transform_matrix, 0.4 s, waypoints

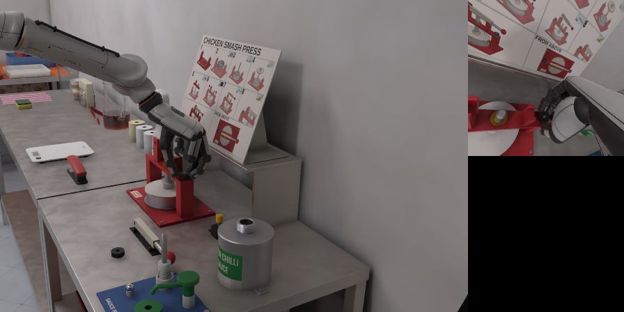R 696 44 144, 0 0 -100, 88 -48 0, 22, tips 13 43 175, 36 82 178, 8 91 179, -15 61 79, -32 60 72. Base. Camera 186 -1100 615, 47 82 -33, 87 -49 2
matrix: 0.477 0.879 0.001 0.696 0.879 -0.477 0.004 0.044 0.004 -0.001 -1.000 0.144; gripper: 0.022; thumb: 0.013 0.043 0.175; index: 0.036 0.082 0.178; middle: 0.008 0.091 0.179; ring: -0.015 0.061 0.079; little: -0.032 0.060 0.072
base: 0.000 0.000 0.000

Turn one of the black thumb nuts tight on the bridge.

matrix: 0.484 0.875 -0.003 0.695 0.875 -0.484 0.000 0.041 -0.001 -0.003 -1.000 0.144; gripper: 0.042; thumb: 0.020 0.035 0.176; index: 0.034 0.099 0.178; middle: 0.008 0.097 0.178; ring: -0.015 0.058 0.087; little: -0.031 0.057 0.078
